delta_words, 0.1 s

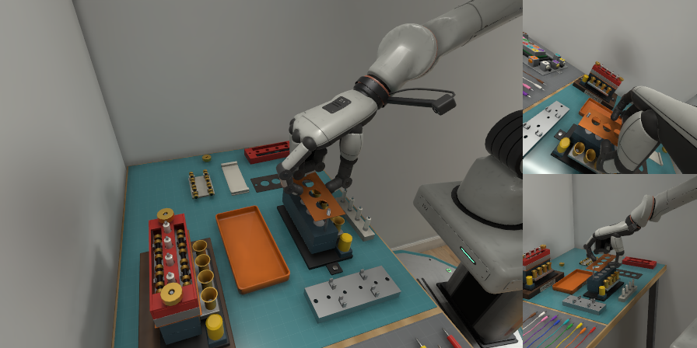R 100 355 423, -13 98 -14, -93 -17 -32, 30, tips 23 32 157, 24 102 158, 9 64 90, -15 61 80, -32 60 73. Base. Camera 462, 1 59 81, 100 -1 0

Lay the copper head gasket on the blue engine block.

R down 2 tipnear 1 close 15t501513497i502487495m500500501r500500500l501500500 B500500500
